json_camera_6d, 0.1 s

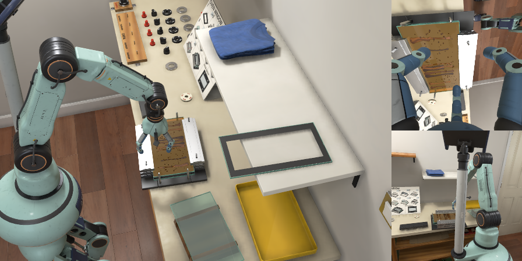R -152 50 1762, -8 64 76, -91 -36 21, 98, tips 0 -57 146, 50 29 147, -49 29 147. Base. Camera 1491, -3 -68 -73
{"arm": {"position": [-0.152, 0.050, 1.762], "rotation": [-0.407, 0.677, -0.613, -0.910, -0.357, 0.210], "gripper": 0.098, "thumb": [0.000, -0.057, 0.146], "index": [0.050, 0.029, 0.147], "middle": [-0.049, 0.029, 0.147]}, "base": [0.000, 0.000, 0.000]}

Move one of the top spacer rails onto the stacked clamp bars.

{"arm": {"position": [-0.180, 0.045, 1.811], "rotation": [-0.083, 0.733, -0.675, -0.996, -0.047, 0.072], "gripper": 0.098, "thumb": [0.000, -0.057, 0.147], "index": [0.050, 0.029, 0.147], "middle": [-0.050, 0.029, 0.147]}, "base": [0.000, 0.000, 0.000]}
